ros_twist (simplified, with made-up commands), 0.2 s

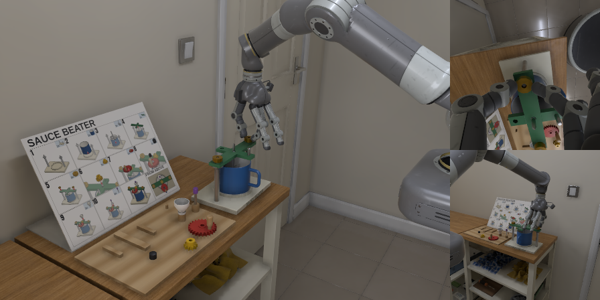R 695 -82 174, 1 0 -100, -99 16 -1, 22, tips 0 -25 175, 30 103 173, 0 21 177, -30 100 174. Camera -42 1059 669, 54 -75 -38, -80 -60 3

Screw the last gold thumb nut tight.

twist: {linear: {x: -0.002, y: -0.001, z: 0.002}, angular: {x: 0.00, y: -0.01, z: -0.03}}
gripper: {position: 0.026}
thumb: {thumb_x: 0.000, thumb_y: -0.018, thumb_z: 0.004}
index: {index_x: 0.000, index_y: 0.000, index_z: 0.000}
middle: {middle_x: 0.000, middle_y: 0.022, middle_z: 0.004}
ring: {ring_x: 0.000, ring_y: 0.000, ring_z: 0.000}
